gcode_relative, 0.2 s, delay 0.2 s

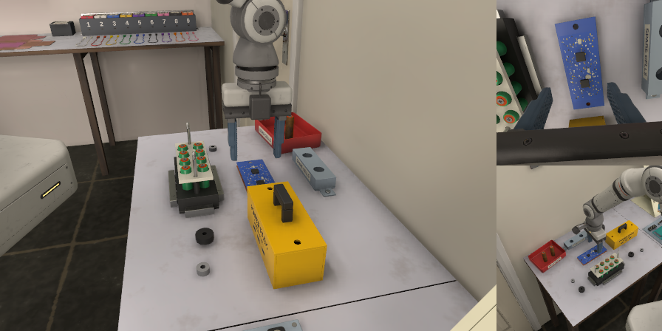R 498 250 894, -1 -1 -100, 94 34 -1, 68. Base. Camera 605 -312 1182, -18 86 -49, 98 20 -1

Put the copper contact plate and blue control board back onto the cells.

G91 G1 X0.2 Y0.2 Z-1.0 A0.0 B0.1 C0.2 S68.0
